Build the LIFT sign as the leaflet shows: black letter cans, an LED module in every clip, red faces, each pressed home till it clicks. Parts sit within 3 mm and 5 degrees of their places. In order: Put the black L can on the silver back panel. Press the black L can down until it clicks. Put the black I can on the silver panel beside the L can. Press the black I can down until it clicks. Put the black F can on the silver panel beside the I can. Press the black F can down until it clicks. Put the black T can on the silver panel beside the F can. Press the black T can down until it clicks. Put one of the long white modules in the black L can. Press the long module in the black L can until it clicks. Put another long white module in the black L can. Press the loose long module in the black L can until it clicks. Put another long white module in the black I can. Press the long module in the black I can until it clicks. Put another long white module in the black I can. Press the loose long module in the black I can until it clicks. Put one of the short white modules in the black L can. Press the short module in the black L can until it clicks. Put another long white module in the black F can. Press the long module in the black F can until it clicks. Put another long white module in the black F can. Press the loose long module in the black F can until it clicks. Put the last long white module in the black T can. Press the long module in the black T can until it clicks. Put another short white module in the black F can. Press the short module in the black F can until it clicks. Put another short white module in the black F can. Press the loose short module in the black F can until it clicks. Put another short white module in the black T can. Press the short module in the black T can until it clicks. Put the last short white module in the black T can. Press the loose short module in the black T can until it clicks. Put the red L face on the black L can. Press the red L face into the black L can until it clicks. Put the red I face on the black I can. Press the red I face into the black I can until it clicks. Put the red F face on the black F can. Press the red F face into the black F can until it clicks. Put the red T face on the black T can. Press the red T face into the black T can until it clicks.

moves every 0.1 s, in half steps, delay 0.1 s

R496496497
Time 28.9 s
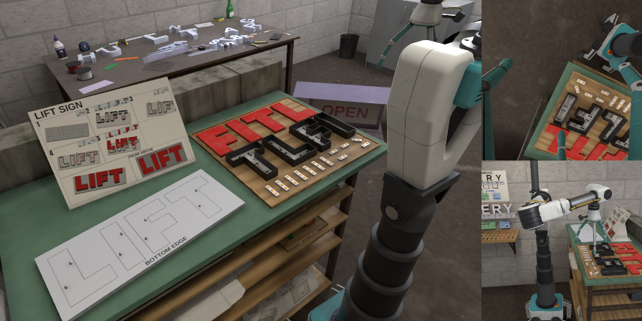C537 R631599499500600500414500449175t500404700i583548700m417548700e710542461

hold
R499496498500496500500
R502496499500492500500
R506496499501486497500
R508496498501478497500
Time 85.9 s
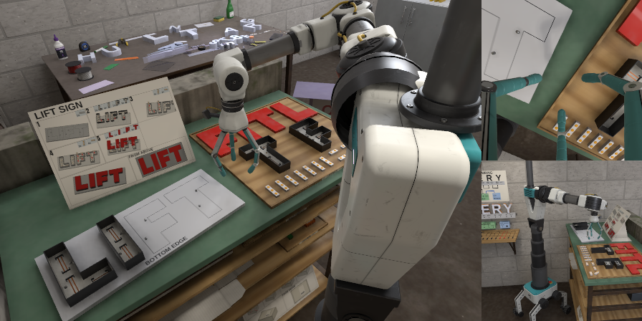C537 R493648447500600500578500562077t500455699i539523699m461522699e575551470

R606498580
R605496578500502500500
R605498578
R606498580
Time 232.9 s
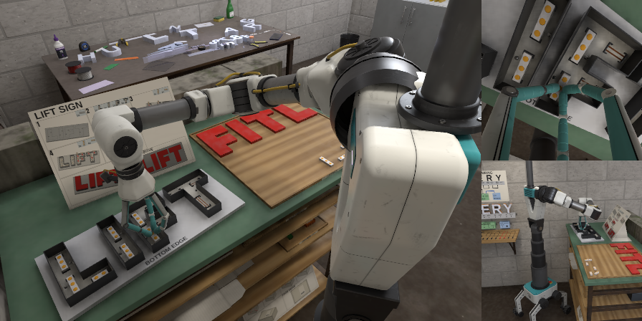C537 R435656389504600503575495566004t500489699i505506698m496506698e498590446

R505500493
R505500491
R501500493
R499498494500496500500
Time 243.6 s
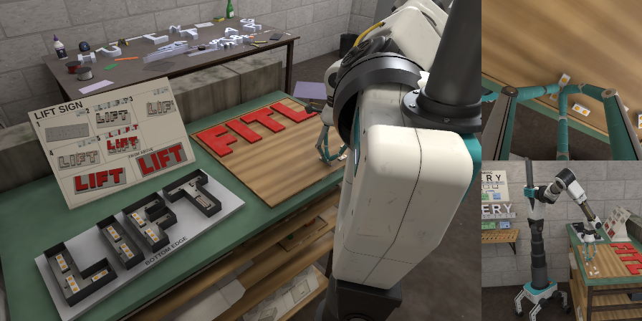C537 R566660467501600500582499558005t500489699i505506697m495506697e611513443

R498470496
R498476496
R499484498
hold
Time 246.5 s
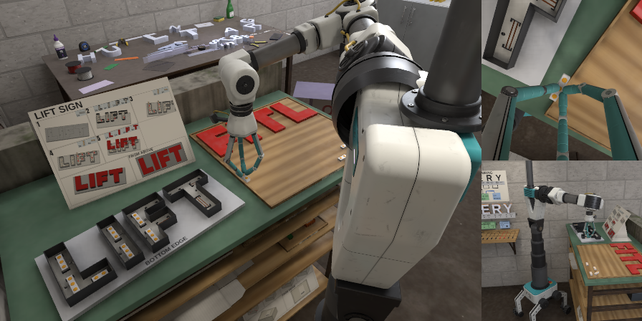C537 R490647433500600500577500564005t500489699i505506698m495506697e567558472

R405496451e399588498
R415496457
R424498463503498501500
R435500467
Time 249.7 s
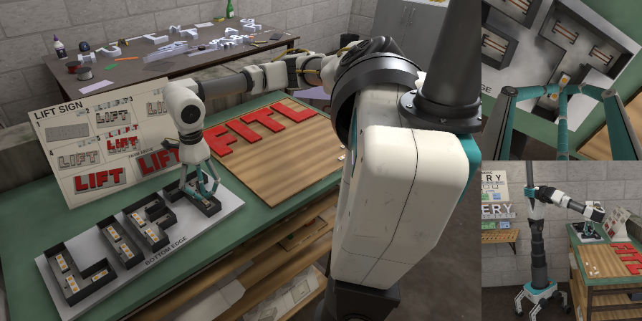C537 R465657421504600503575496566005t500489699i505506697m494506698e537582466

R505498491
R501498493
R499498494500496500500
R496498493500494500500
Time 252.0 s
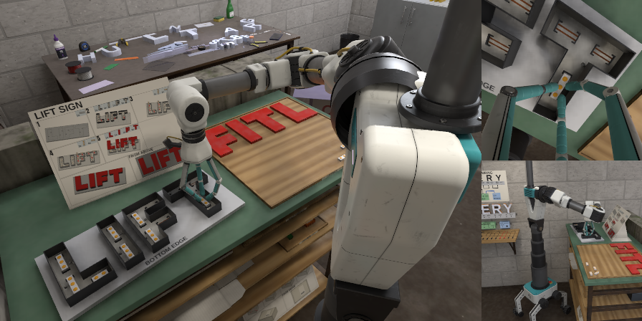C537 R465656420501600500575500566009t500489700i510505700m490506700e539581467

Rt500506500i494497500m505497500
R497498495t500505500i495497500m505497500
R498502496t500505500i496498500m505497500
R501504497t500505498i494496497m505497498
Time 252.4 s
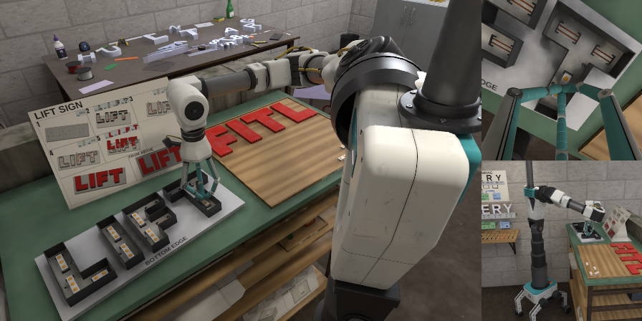C537 R464655420501600500575500566000t500494700i505503701m494503700e539581467

R501506497t500506498i492495497m507496497
R501510497t500507498i491495497m507496497
R501514497i492495497m507496497
R501516497t500506498
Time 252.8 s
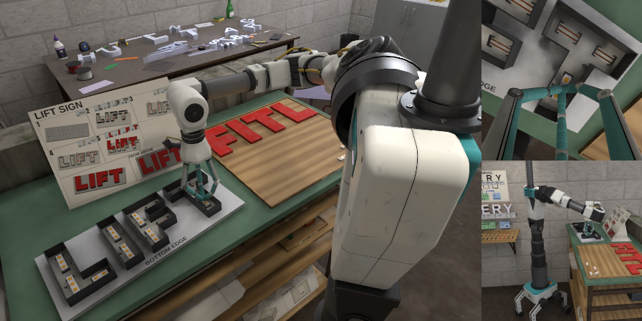C537 R464657420500600500575500566000t500495700i504503700m495503700e539582467

R503522496t500510496i488492495m512493495
R504526498t500511496i486491494m513492494
hold
R504524498
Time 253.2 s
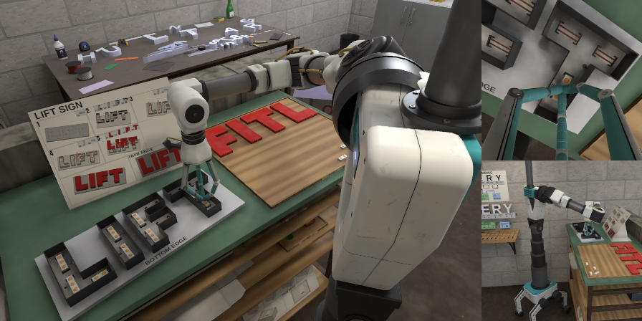C537 R464657420500600500575500566000t500496699i504504699m495504699e539582467

hold
hold
R504514498
R504504498t500509496i487491495
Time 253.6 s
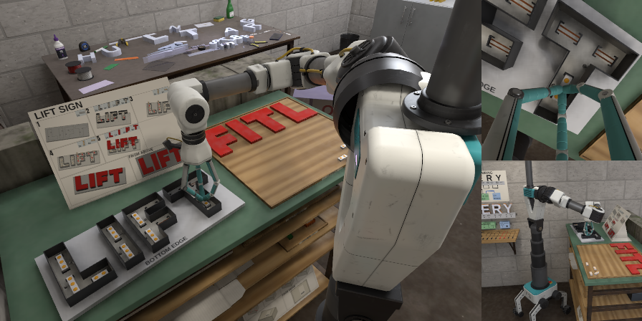C537 R464657420500600500575500566000t500496699i504504699m495503699e539582467

R504482498t500504498i492494497m507495497
R505458497t500494499i503500499m497501499
R517444503500506500500t500488500i510505500m491505500
R536448509501514502500t500489500i510506500m491506500
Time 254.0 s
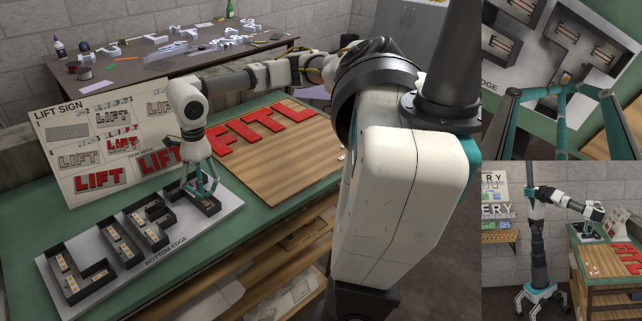C537 R465652421500600500576500565005t500490699i507504699m492504699e540580468

R561468521500524500500
R584484530500534500500
R602492540500540500500
R612496543500546500500
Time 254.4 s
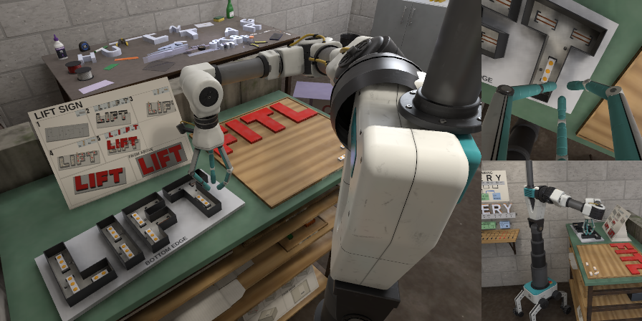C537 R477648426500600500586500551021t500483699i515509700m485509699e553571471

R615498544500546500500
R615498544499548498500
R615498544499548498500
R616496546499548498500
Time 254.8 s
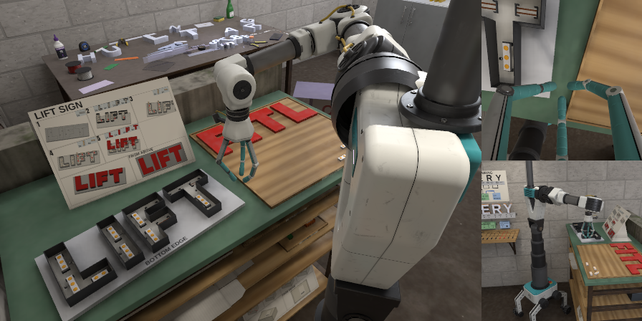C537 R497648434500600500597500525021t500483699i515509700m485509699e573550471

R618496545500548500500e596362455
R618496545500548500500
R616498546500548500500
R616498546499546498500
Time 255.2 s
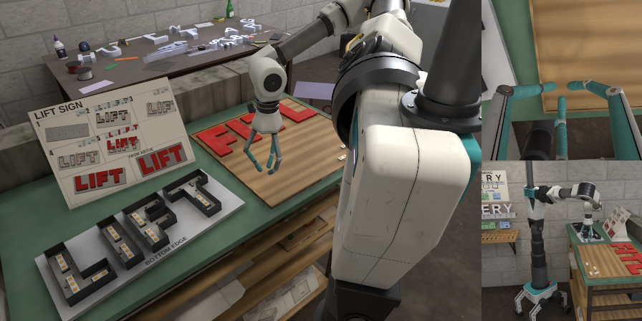C537 R517648443500600500600500496021t500483699i515509700m485509699e589527463

R616498546499546498500
R616498546500548500500
R616498546500548500500
R615498544500548500500e553446434
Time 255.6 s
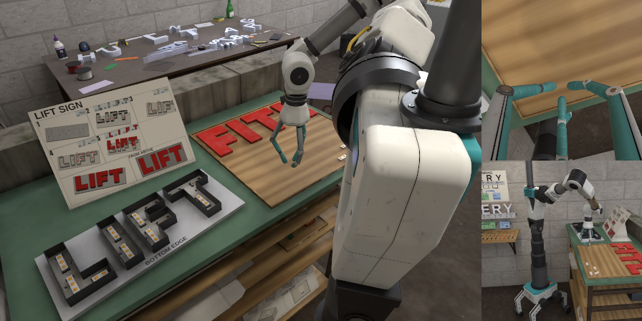C537 R537648451500600500595500469021t500483699i515509700m485509699e599511451

R616498546500548500500e552458437
R616498546500548500500e553470439
R616498546500548500500e551480444
R613500545502546499500e551492449
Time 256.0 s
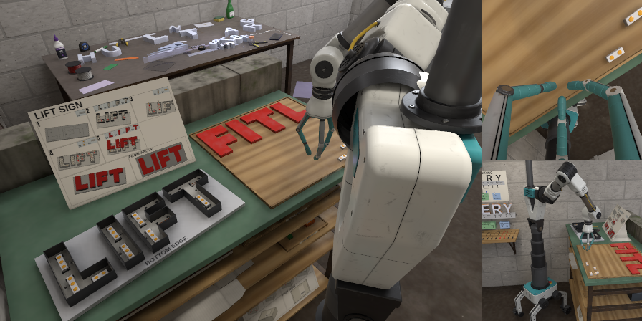C537 R557648459500600499582500443021t500483699i515509700m485509699e608504440

R611504546502546499500
R607510541500544500500
R591524536500538500500
R571534528499528498500
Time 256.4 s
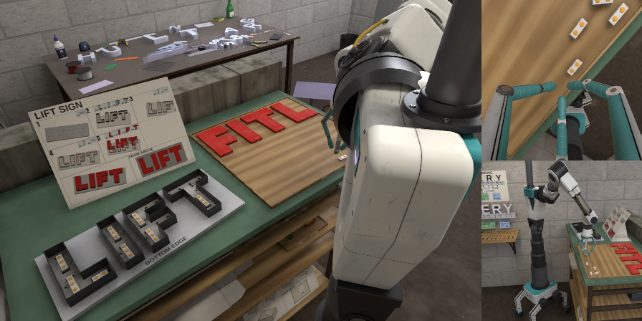C537 R575650467499600499564500423021t500483699i515509700m485509699e616505432

R541536516501518497500
R520530508
R504518500
hold
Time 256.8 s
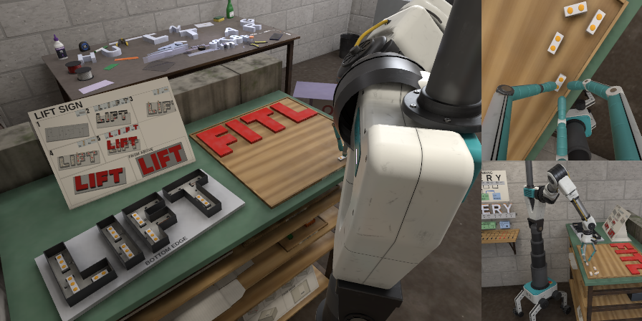C537 R581656470500600500558500418021t500483699i515509700m485509699e617508434

hold
R496498497500500500500
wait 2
R497504499
R497508499
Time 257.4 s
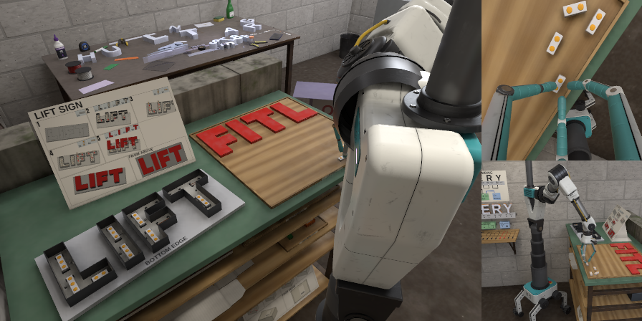C537 R581656470500600500558500418021t500483699i515509700m485509699e616508435

R497514499
R496516497
R498516496
R498514496
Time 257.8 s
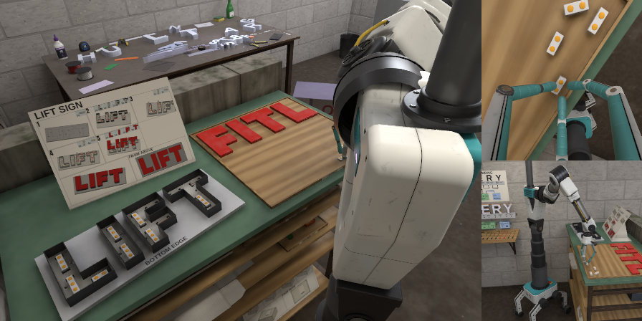C537 R581659470500600500558500418021t500483699i515509700m485509699e616510437

R499510498
R497506499
hold
Rt500499501
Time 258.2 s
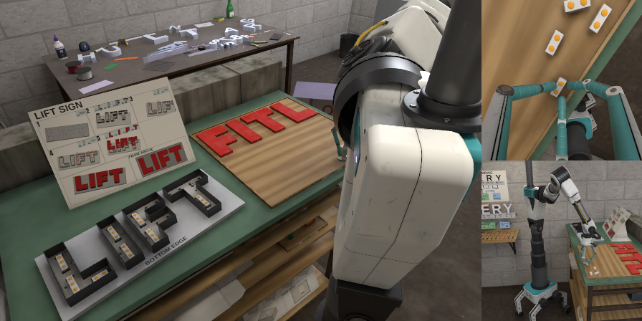C537 R581661470500600500558500418021t500484699i515509700m485509699e615511438

hold
Ri496497500m503498500
Rt500499500
Ri496497500m503498500
Ri496498500m503498500
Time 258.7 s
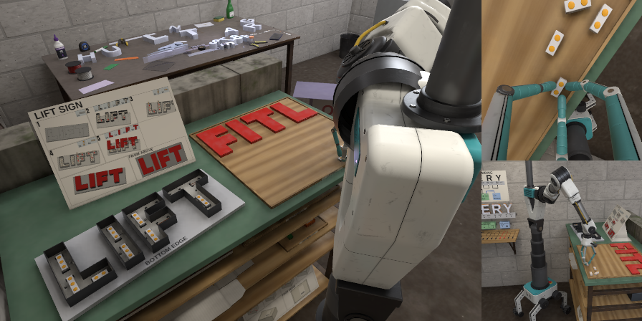C537 R581661470500600500558500418017t500482700i511506700m488507699e615511438

Rm503498500
Rt500504499i496498498m503498499
Rt500508498i492495496m507496497
hold
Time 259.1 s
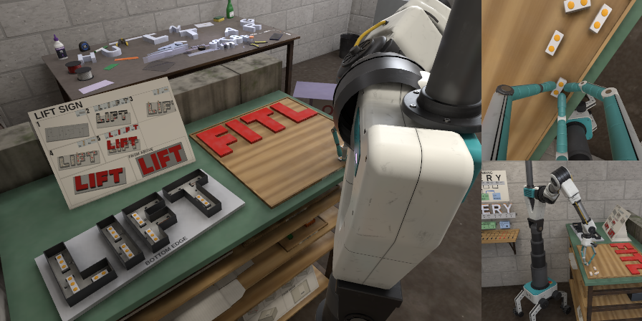C537 R581661470500600500558500418010t500484699i507505698m492505698e615511438

R499496498t500507498
R499494498i495495498m503496499
R499488498
R496480497t500505499i495496498m505496498
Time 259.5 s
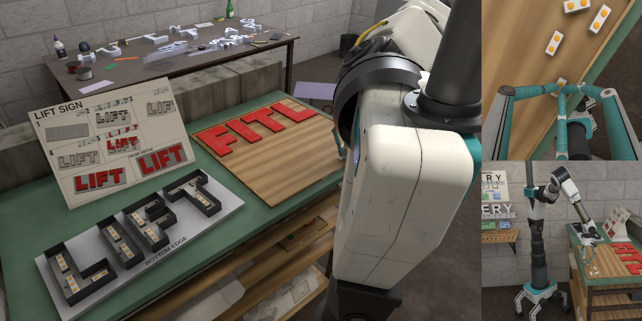C537 R581660470500600500558500418004t500487698i504504697m494504698e615511438

R496474497t500506498i493495497m506496497
R496470497
R498476496e513500485
R499484498
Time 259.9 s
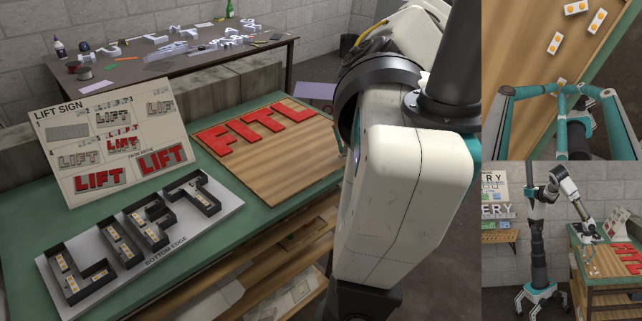C537 R581656470500600500558500418004t500487698i504504697m494504697e616508435

hold
hold
hold
hold
hold
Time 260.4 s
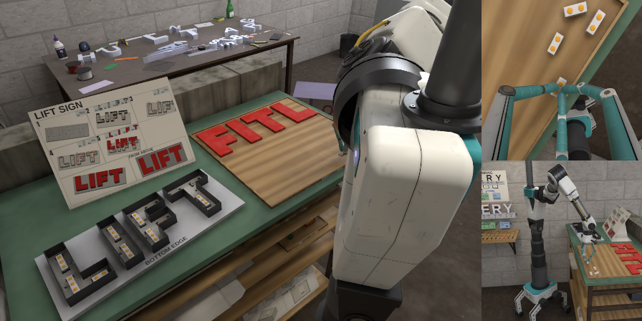C537 R581656470500600500558500418004t500487698i504504697m494504697e617508434

R495498498
hold
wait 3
R499496498
R496490497
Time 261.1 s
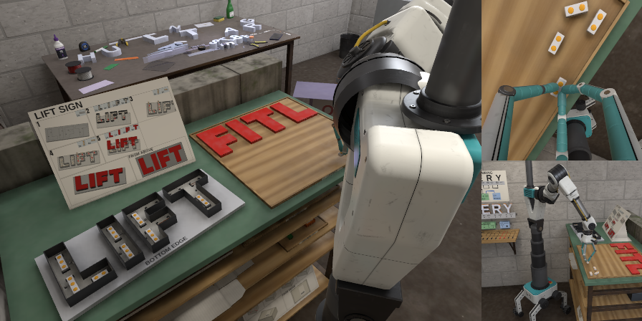C537 R581656470500600500558500418004t500487698i504504697m494504697e617508434

R494480496
R488472495
R478466491
R464466486
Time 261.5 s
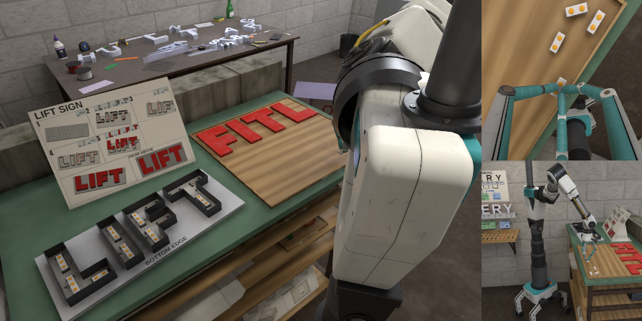C537 R579652469500600500558500418004t500487698i504504697m494504697e616505433

R448470481
R435474476
R419482471500498500500
R407488465e458496541
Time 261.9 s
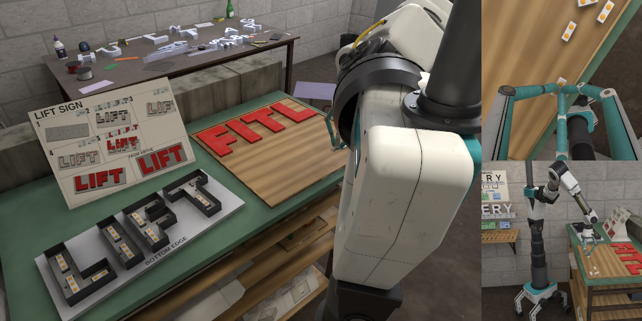C537 R569647466500600500558500419004t500487698i504504697m494504697e611501435

R395494462e450506553
R387496459500498500500e444514558
R378498455e438522566
R372500451498496501500e438534566
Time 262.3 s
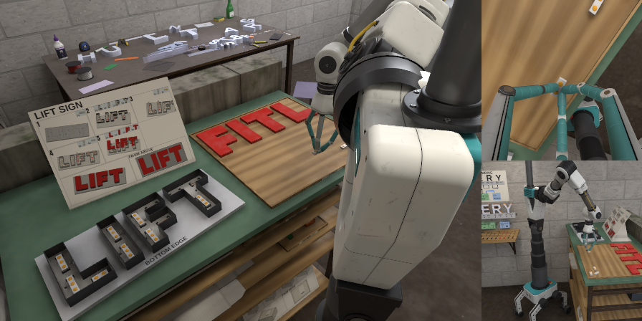C537 R551647459500600500559500419004t500487698i504504697m494504697e601502444

R367498451e438548568
R367498451e442562568
R367498451501498502500e445576569
R369498450e445594569
